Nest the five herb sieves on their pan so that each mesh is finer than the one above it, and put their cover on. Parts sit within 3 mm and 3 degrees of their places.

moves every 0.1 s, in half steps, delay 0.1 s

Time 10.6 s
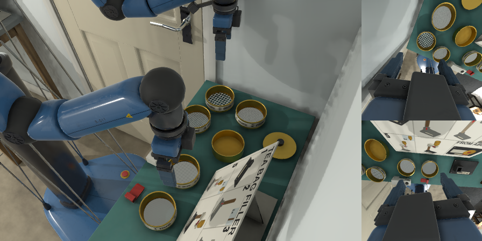C551 R480645337500600500475500403094e405611346 L515648440500600500475500403094e438608449

hold
B502499497
B507498490
B514496480
B520494471
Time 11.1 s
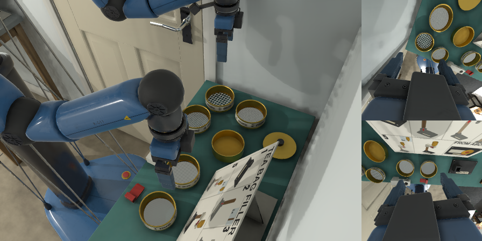C551 R480644332500600500472500404094e406611343 L518647434500600500472500404094e442608445

B525493465
B528492460
B529491458
B529491458
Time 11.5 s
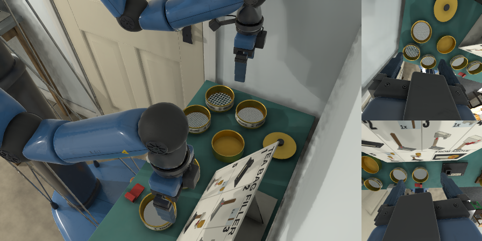C551 R482645312500600500461500408094e408611332 L531648408500600500461500408094e456608429

B527492461
B522493467
L497498503 B517494474
B511496483
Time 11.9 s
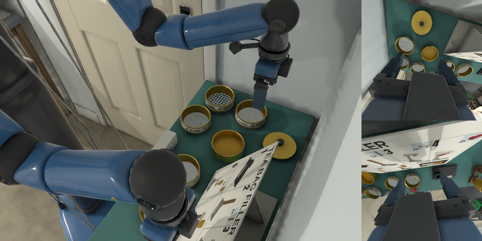C551 R480645294500600500451500413094e409611322 L539648385500600500451500413094e467608414

B505499493
hold
hold
hold
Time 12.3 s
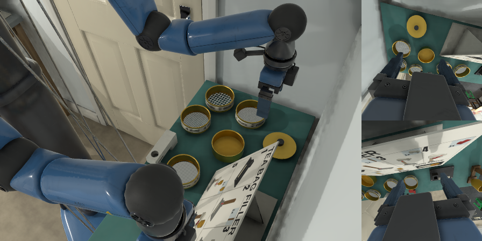C551 R480645292500600500450500413094e409611321 L540648383500600500450500413094e468608412

hold
hold
hold
hold
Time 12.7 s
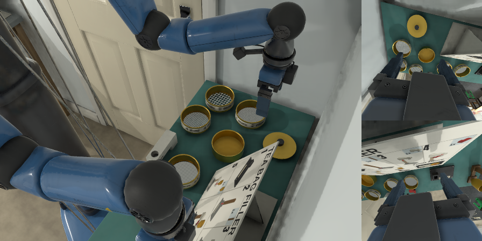C551 R480645292500600500450500413094e409611321 L540648383500600500450500413094e468608412

hold
hold
L489508499500500500460
L475518495500500500460
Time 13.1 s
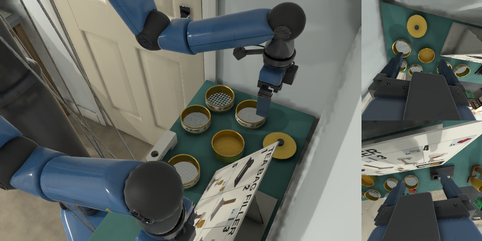C551 R480645293500600500450500413094e409611321 L539648383500600500450500413094e467609412

L454534492500498500460
L436548489
L423558486500496500460
L419560485500496500460
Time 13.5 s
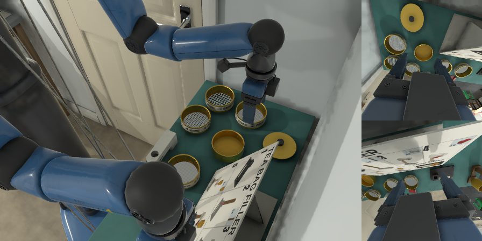C551 R480645292500600500450500413094e409611321 L526658380500600500452500412057e456614415

L419560485500496500471
L417562486500496500500
L420562486500496500500
L420562486498496501500
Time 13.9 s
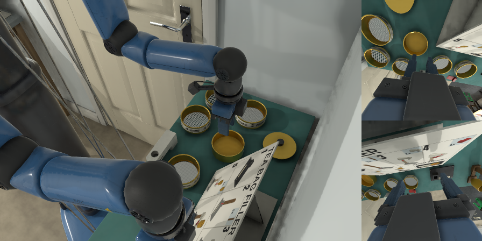C551 R480645292500600500450500413094e409611321 L508672377500600501455501411028e441617420

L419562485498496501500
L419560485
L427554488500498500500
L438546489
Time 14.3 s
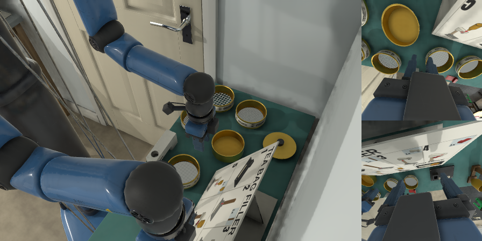C551 R480645292500600500450500413094e409611321 L491685374500600501457501410028e432618426

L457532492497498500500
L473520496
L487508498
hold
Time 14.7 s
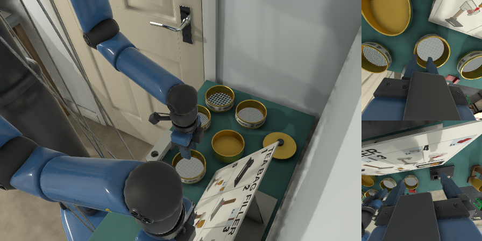C551 R480645292500600500450500413094e409611321 L484690373500600500458500409028e429618429

hold
hold
L494500484
L488500463
L480500439501500502500
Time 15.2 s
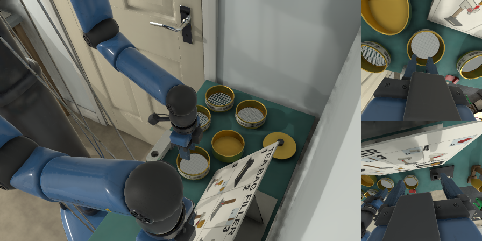C551 R480645292500600500450500413094e409611321 L483690371500600500458500409028e430619428

L474506423
L476526428
L482544447
L490544472
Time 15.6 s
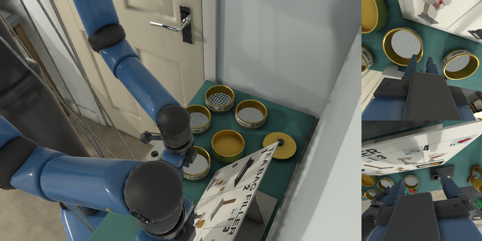C551 R480645292500600500450500413094e409611321 L478694356500600501458501409028e435618419

L498542494
L501536507
hold
hold
